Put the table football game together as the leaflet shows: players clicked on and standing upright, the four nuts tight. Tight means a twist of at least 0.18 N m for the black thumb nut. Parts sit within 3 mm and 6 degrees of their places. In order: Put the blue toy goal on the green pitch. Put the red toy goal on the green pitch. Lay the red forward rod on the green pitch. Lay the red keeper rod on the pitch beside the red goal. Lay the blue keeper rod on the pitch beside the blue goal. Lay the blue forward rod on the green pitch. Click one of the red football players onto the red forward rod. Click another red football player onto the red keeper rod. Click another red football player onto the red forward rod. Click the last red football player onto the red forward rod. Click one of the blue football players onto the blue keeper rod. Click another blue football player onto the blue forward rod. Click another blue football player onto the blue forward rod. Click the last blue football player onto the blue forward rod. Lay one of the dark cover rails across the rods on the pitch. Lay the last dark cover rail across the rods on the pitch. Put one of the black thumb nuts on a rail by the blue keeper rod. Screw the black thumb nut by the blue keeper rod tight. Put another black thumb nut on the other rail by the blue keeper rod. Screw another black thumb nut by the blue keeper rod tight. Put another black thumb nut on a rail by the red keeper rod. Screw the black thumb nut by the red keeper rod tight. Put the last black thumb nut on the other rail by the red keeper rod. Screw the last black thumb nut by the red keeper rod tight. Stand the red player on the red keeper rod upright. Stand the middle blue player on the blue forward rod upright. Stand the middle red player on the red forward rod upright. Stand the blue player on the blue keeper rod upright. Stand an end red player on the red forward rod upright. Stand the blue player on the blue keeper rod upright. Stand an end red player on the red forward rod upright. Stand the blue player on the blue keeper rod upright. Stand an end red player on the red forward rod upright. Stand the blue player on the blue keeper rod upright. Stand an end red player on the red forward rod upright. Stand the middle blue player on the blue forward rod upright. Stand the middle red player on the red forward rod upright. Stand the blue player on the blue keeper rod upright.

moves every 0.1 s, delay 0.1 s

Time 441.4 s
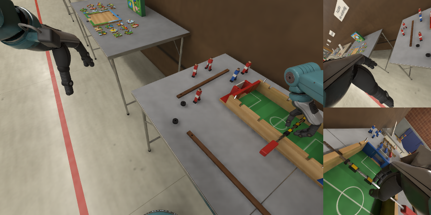C551 R633616329499600499551500414024t515528624i521566626m504566625e612552282 L449556329500600497492497400096t515512623i521394624m504394625e385539285

R498475504500479500500e517484489
R497482506500469500500e518485486
R496489507500464500500
R497493507500463500500
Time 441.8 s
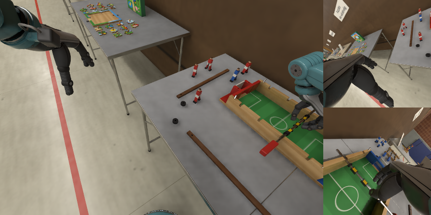C551 R633609331500600499576499435024t515528624i521566626m504566625e619546276 L449556329500600497492497400096t515512623i521394624m504394625e385539285

R497495507500462501500
R497496507500462501500
R497496507501462500500
R497496507501463500500e515491478
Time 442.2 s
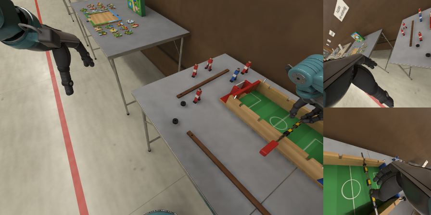C551 R631606334500600499600500493024t515528624i521566626m504566625e626544268 L449556329500600497492497400096t515512623i521394624m504394625e385539285

R497496507500463500500e514491478
R497496507500465501500e513492477
R497497505501469501500
R498497504501475500500
